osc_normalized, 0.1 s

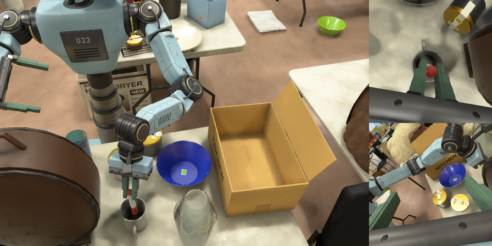R 421 -71 452, -1 92 -39, 91 -15 -39, 110. L 609 124 185, 40 -15 -90, -35 -94 0, 15. Camera 1060 217 967, -67 10 -74, 14 99 0

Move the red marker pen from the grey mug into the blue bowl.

[0.000, 0.000, 0.000, 0.000, 0.000, 0.000, -1.00, -0.017, 0.016, 0.082, 0.000, 0.000, 0.000, 1.00]
